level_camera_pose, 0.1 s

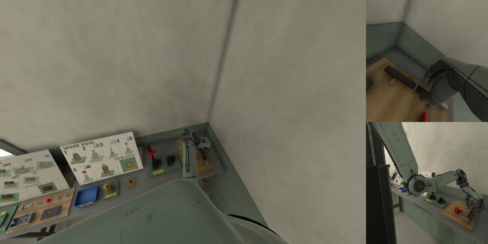R 149 846 483, 0 100 0, 96 0 27, 29, tips 20 32 149, 31 80 150, 8 80 150, -14 48 80. Base. Head 67 48. Camera 901, 0 74 67, 100 0 0
R537712371500600500596500527029t500500500i500500500m500500500r500500500 B500500500 E500500

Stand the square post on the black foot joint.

R537717371500600500596500529027t500503500i500498500m500498500
